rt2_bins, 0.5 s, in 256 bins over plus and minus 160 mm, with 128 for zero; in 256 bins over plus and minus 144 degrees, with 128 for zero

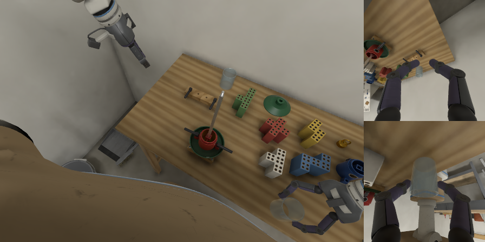R 219 -243 57, -34 46 -82, -80 -60 -1, 55, tips 0 -36 146, 0 35 146. L 423 302 231, 26 -22 -94, 64 77 0, 20, tips 0 18 146, 0 -18 146. Base. Head 23 60. Camera 79 26 591, 46 20 -87, 39 -92 0

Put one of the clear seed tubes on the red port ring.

0 129 129 142 128 128 128 179 128 139 126 128 114 124 128 128 128 128 128 128 215 128 128 128 128 128 128 128 128 128 128 128
